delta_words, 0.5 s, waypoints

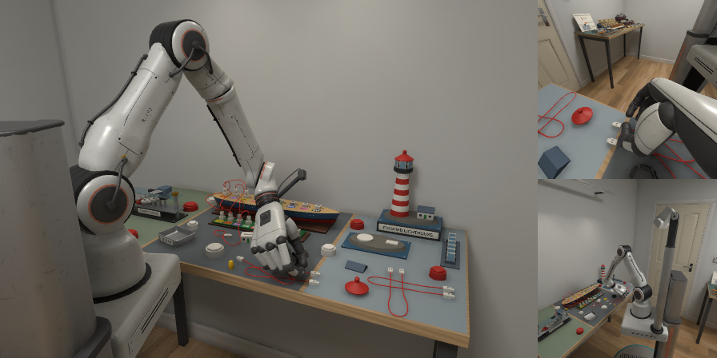R 77 501 841, 51 84 -16, -31 0 -95, 3, tips 24 49 155, 26 85 157, 9 62 105, -14 57 94, -31 56 85. Base. Camera 534, -1 29 96, 100 2 0

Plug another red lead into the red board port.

R right 9 down 34 tipleft 1 close 1t500500500i500500500m500500500r500500500l500500500 B500500500
